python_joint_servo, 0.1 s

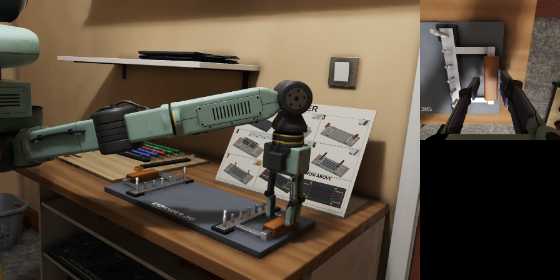R joints 84 104 -86 38 -83 103 -44, 519 -615 59, 1 0 -100, -2 -100 0, 41. Torso joints 557. Base. Camera -177 -998 354, 75 64 -19, 66 -75 5
arm.servo_j([1.470, 1.823, -1.509, 0.659, -1.455, 1.801, -0.773])
arm.gripper.move(0.041)
torso.move(0.557)
base.move(0.000, 0.000, 0.000)

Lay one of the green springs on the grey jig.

arm.servo_j([1.488, 1.843, -1.494, 0.728, -1.436, 1.817, -0.673])
